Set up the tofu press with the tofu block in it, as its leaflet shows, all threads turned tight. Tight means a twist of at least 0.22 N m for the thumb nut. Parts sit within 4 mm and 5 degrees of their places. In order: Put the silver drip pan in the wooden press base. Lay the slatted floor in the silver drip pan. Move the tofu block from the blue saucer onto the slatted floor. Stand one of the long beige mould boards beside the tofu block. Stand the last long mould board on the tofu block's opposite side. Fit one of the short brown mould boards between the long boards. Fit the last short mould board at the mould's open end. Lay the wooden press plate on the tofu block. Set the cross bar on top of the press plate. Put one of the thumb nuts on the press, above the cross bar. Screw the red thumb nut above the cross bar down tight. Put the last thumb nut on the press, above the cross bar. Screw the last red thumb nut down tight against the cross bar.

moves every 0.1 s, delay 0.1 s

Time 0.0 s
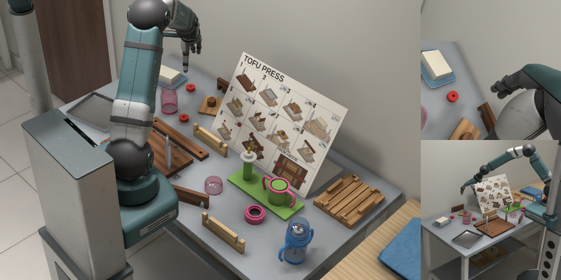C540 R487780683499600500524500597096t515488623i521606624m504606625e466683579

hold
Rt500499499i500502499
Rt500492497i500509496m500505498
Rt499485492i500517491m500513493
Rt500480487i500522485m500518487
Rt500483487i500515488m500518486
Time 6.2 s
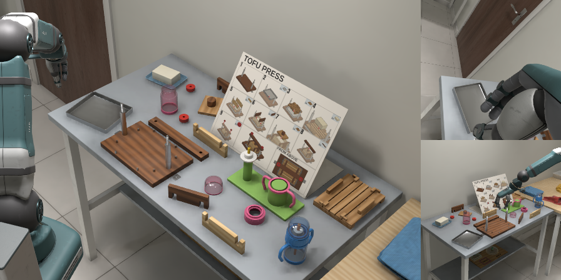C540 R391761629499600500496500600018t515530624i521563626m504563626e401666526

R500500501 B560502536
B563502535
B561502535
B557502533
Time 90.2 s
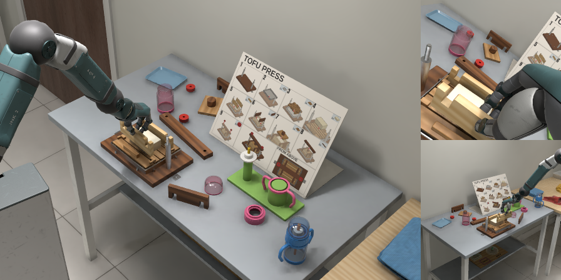C540 R446799615487598513572500570007t516537624i522559625m503558625e407678540

B510500497
hold
hold
hold
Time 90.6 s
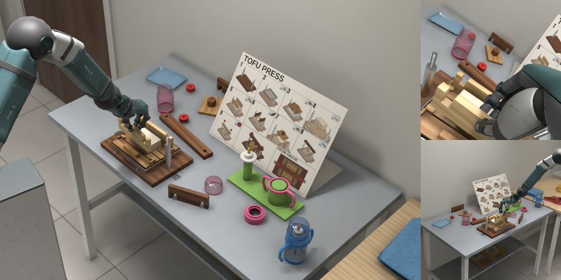C540 R445799616487598514572500569007t516537624i522559625m503558625e405678542

hold
R499501501
R499507502500499499500
R497513503500498499500
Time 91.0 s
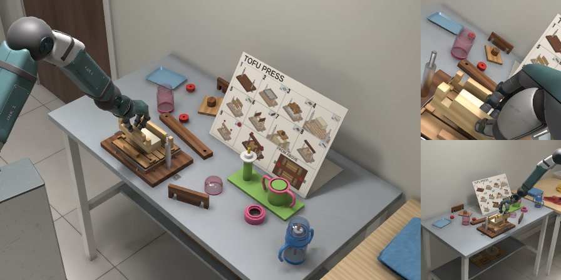C540 R445800617487598514572499570007t516537624i522559625m503558625e406678542

R496516505501498498500
R496514504501498498500
R498508502
R499503501
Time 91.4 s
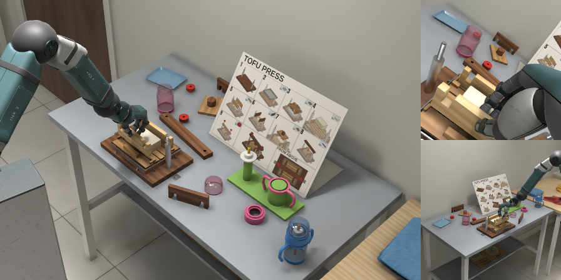C540 R444806618489598514570498572007t516537624i522559625m503558625e407682545

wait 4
R499499500
Rt500516495i499489496m501494498
hold
hold
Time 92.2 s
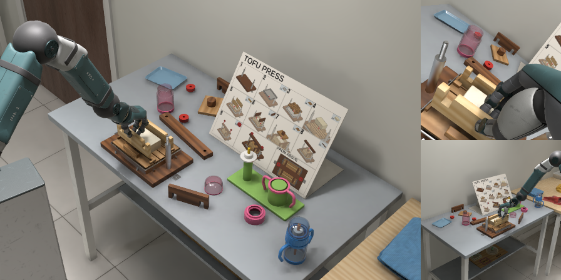C540 R444806618489598514570497572007t515537625i522558625m504559626e407682546

hold
R499492493499499499500
R499486486498499499500
R499492483498499499500
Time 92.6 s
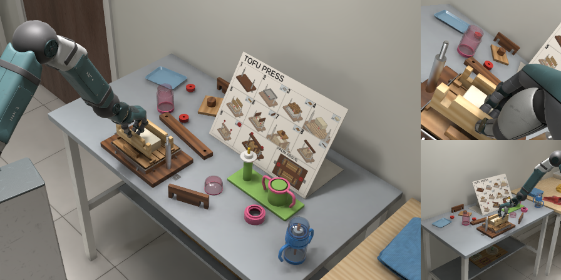C540 R444803615490599513569498572007t515537625i522558625m504559626e406679543

R499501485498499499500
R500504492
R501502497499500500500
R500500499
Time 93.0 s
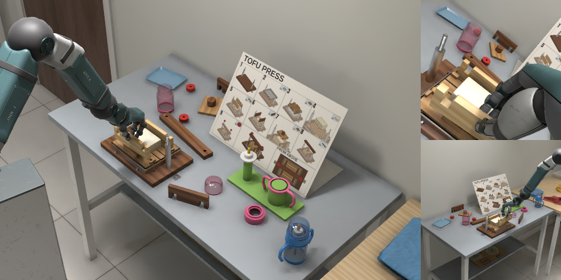C540 R443803611490599511568498573007t515537625i522558625m504559626e406678542

hold
B501500500
B509500495
B523500486
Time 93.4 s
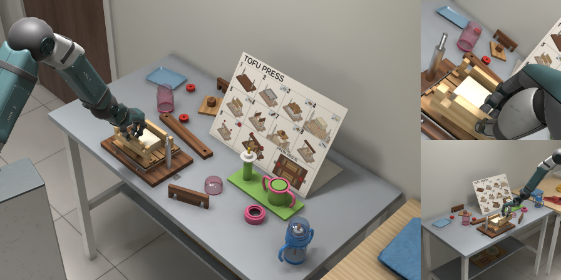C540 R443803611490599511568499573007t515537625i522558625m504559626e405678543

B532499480
B530499482
B517500491
hold
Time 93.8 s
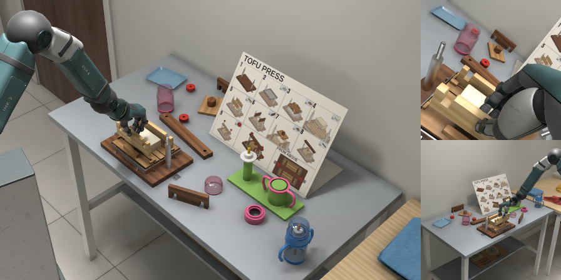C540 R443804619491599511572499569007t515537625i522558625m504559626e403678551

hold
hold
hold
hold
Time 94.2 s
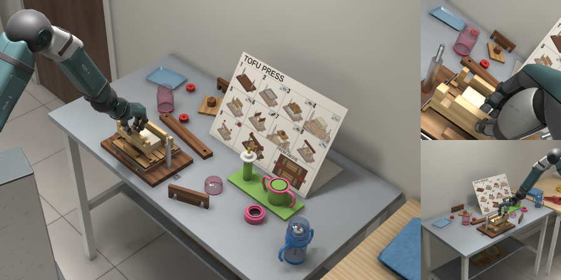C540 R444803618491599511572499569007t515537625i522558625m504559626e403678551

hold
R501504500t502516494m500493497
R501508500
R501509500
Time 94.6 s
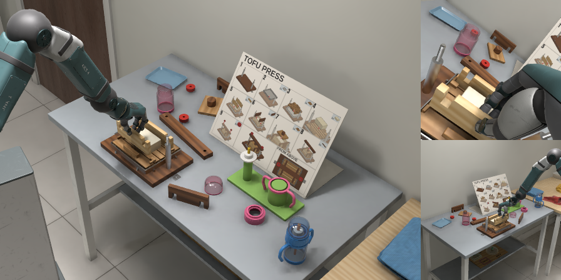C540 R444805618491599511572499569007t515537625i522558625m504558626e403679552

R501508500
R500507500
R500506500
R499504499
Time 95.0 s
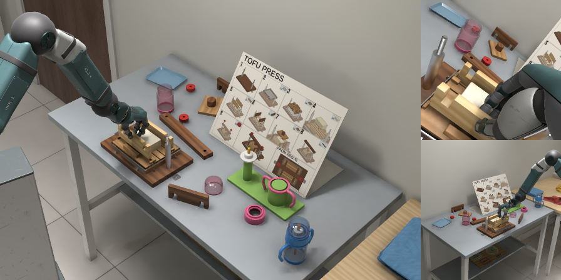C540 R444808618491599511572499569007t515537625i522558625m504558626e404681553

R499503499
R499504499
R499505500
R500504500
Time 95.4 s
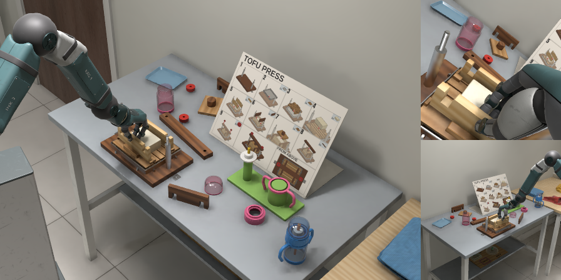C540 R444810618491599511572499569007t515537625i522558625m504558626e405682554

hold
hold
R502499498500501500500
R503499497
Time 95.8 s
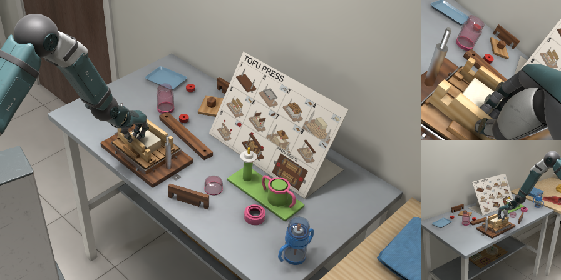C540 R444810618491599511572499569007t516537625i522558625m504558626e405683554

R503499497
R502500498
R501502499
R501503499
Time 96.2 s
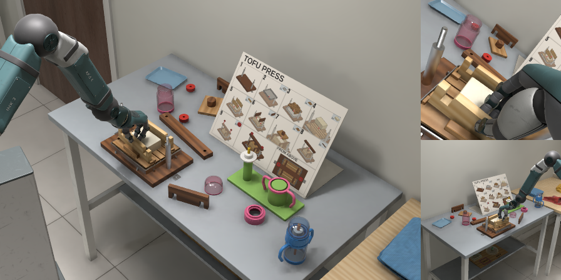C540 R445810617491599511573499569007t516537625i522558625m504558626e405683554

hold
hold
R499503501
R498505502
hold
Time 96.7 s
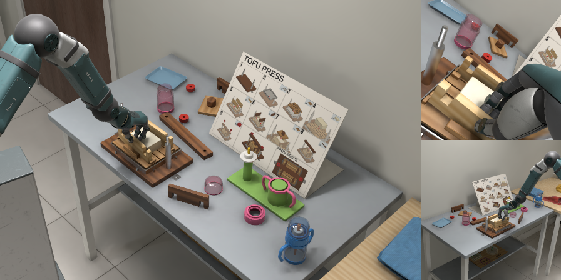C540 R444811617491599512573498569007t516536624i522558625m504558626e406683554

hold
hold
R498498501
R498493501
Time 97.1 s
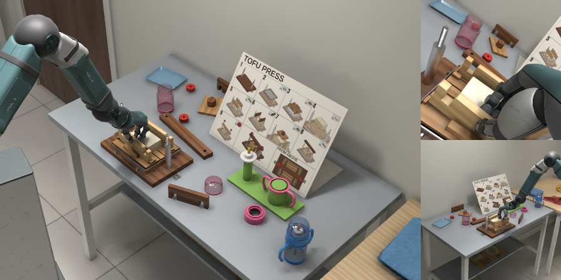C540 R444811618491599512573499569007t515536624i522558625m504558626e405683554

R499493501
R501496499
hold
hold
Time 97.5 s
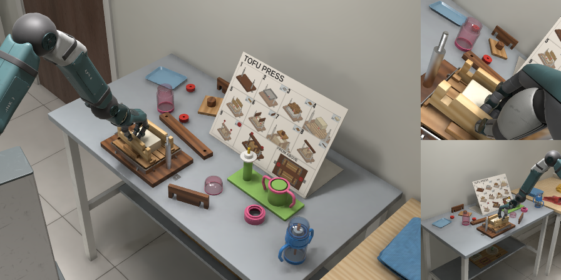C540 R444809618491599511573499569007t515536624i522558625m504558626e405682553

R500500500499499500500
R500501500498498500500
R500503500
R500504500
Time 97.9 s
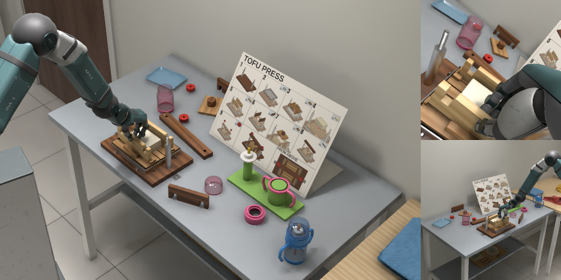C540 R444810618491599509571500570007t515536624i522558625m504558626e405682554

R500505500
R500505500
R500504500
R500503500
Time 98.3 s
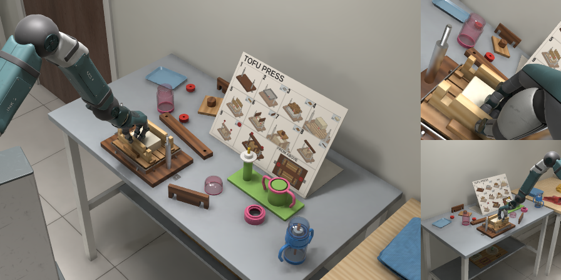C540 R444812618491599509571500570007t516536625i522558625m504558626e406683554

R500502500
hold
hold
hold
Rt500508498i499495499m500497499
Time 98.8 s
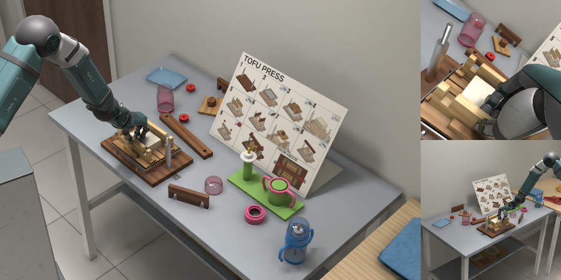C540 R444812618491599509571500570007t516536625i522558625m504558625e406684555

R499499499t499500500i500499500m500499500
R499498499t500498500i500502500m500502500
Rt500496500i500504500m500504500
R500499500i500505500m500505500
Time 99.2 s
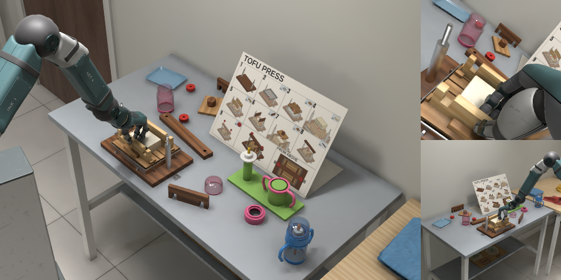C540 R444812618491599509571500570012t515533625i521560625m504560626e405683554

R500499500t500496500i500503500
Rt500498500i500501500
hold
R500498500
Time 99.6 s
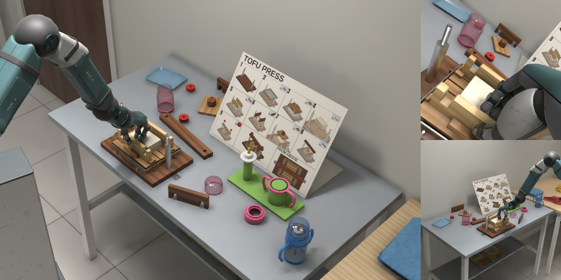C540 R444811618491599509571500570018t515530625i521563625m504564626e405683554

R501486498499498498500
R502476496499496496500t500495499i500505500m500504499
R505477492498492492500m500505499
R507485489496488489500t500496500
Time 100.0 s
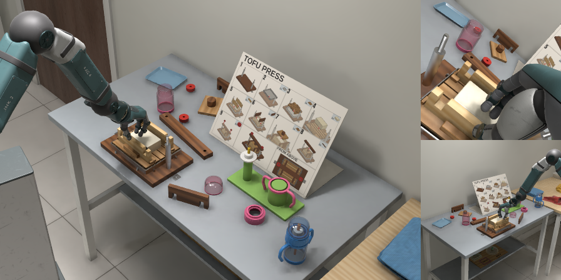C540 R446803615499600507565496576026t515527624i521567625m504567625e403678550

R508491488496487487500
R508494487496487487500
R508495486495488487500
R508495486495488487500
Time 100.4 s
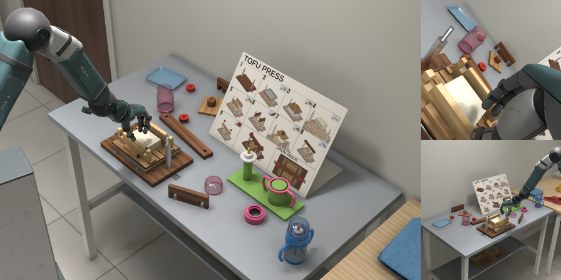C540 R450800610515599502549490586028t515525625i521568625m504569625e403675547

R508496487495488486500
R508496487495488486500
R508496486494488486500
R508495487494489486500
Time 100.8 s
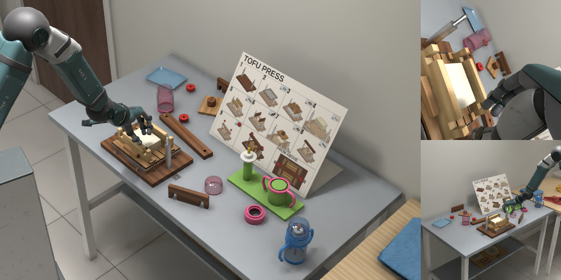C540 R454798604536593500531489595028t515526625i521568625m504569625e403673544

R507496486494489486500
R508496486494489486500
R509496486493490486500
R508496486493490486500
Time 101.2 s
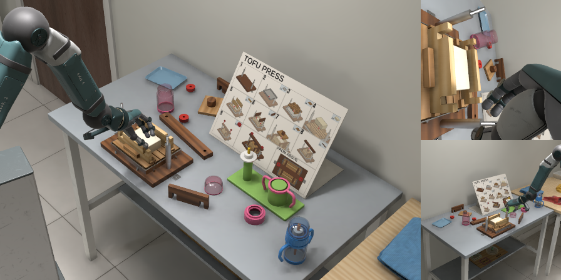C540 R458796598555584498513493599028t515526625i521568625m504569625e404672542

R507496488494491487500
R507497489494493488500
R505498493496496493500
R502500497
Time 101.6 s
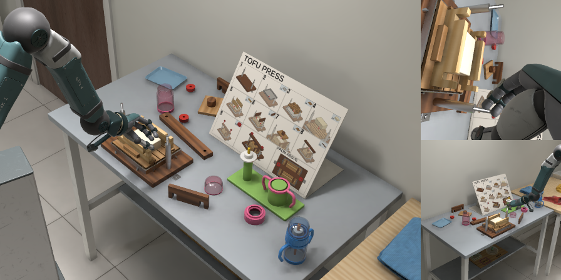C540 R461794594568574499502500600028t515526625i521568625m504569625e405672541

hold
R500500500500500500500
hold
B503500491
B509500476
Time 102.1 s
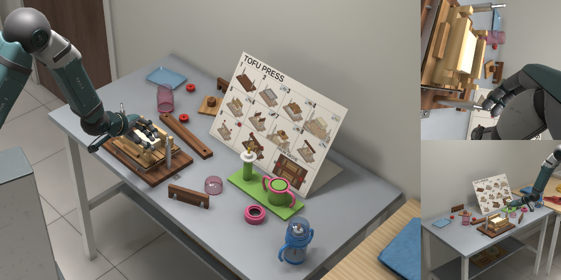C540 R462794594568573499502500600028t515526625i521568625m504569625e405672541

R500500500 B515499458
B519499444
B522499435
R501500499 B524498432
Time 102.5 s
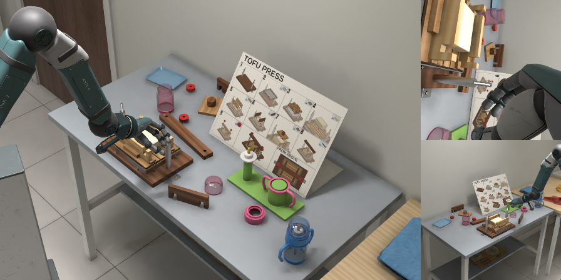C540 R473794586567573488517500599028t515526625i521568625m504569625e409672543

B524498432
B521499438
B517499450
R500500499 B513499464
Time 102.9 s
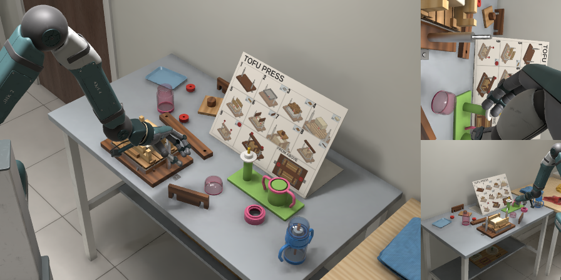C540 R486794574564573476535500594028t515526625i521568625m504569625e415672543

B507499481
R499500501
hold
hold
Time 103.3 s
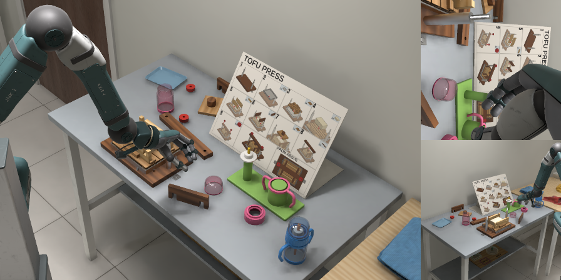C540 R488795572563573474538500592028t515526625i521568625m504569625e416672544

R500500501
hold
hold
R500502500 B500500500
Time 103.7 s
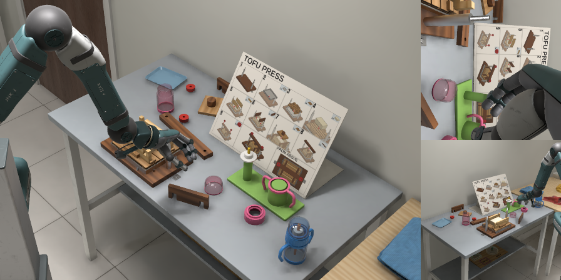C540 R488795573563573474538500593028t515526625i521568625m504569625e416672544

R500512501
R499524501
R499535501
R499540501
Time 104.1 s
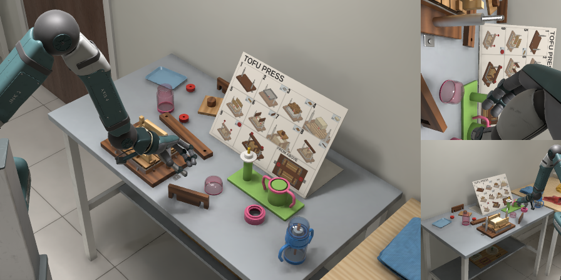C540 R487804573563574474538500593028t515526625i521568625m504569625e422679547

R498535501
R498524502
R499512501
R500503501500500500500
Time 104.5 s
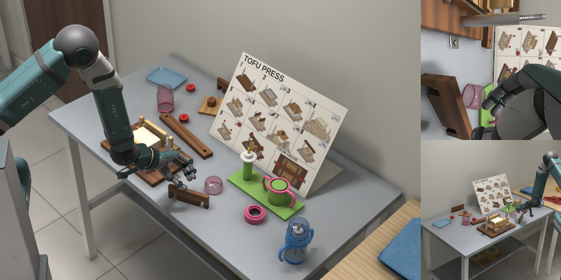C540 R487815573563574475538500593028t515526625i521568625m504569625e428688550

hold
R499500500
R500501500
R500506500
R500512500
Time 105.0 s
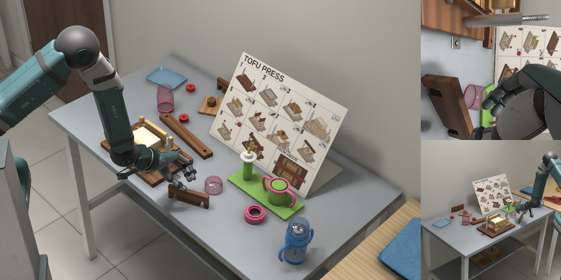C540 R487816573563574475538500593028t515526625i521568625m504569625e429689550

R500515500
R500516500t500507500i500495500m500496500
R500515500
R499512500t500507500i500495500m500496500
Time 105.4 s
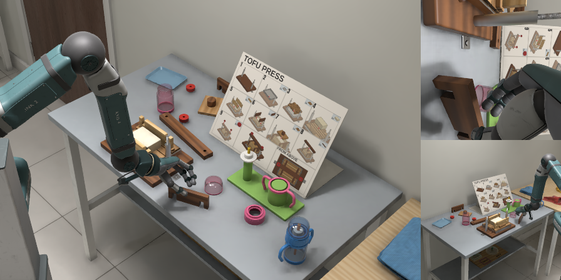C540 R487822573563574475538500593023t515529625i521566626m504567625e432695552

R499507500t500505500i500495500m500496500
Rt500505500i500495500m500496500
Rt500505500i500494500m500496500
Rt500505500i500494500m500495501
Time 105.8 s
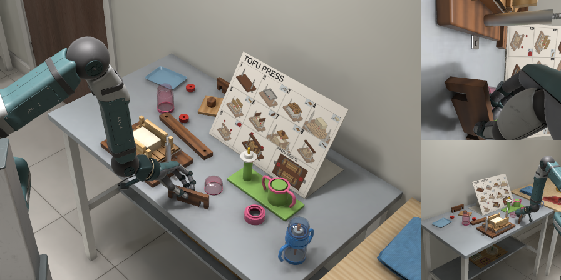C540 R487825573563574475538500593011t515535625i522560626m504561625e433696552

Rt500500499i500499499m500495500
Rm500495500
Rt500508498i499494499m501499499
Rt501515496i499491498m501499499
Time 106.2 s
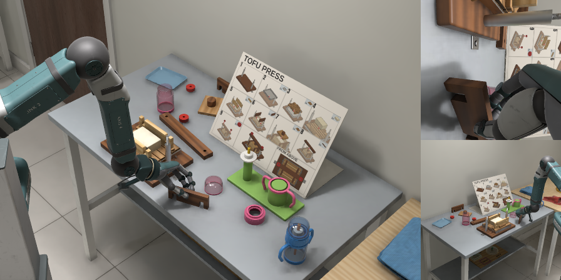C540 R487825573563574475538500593009t515534625i521558626m504558626e433696552

R501498500t502521494i499487497m501497498
R502487502i499487495m500495497
R503474504m500494497
R508465512500498500500
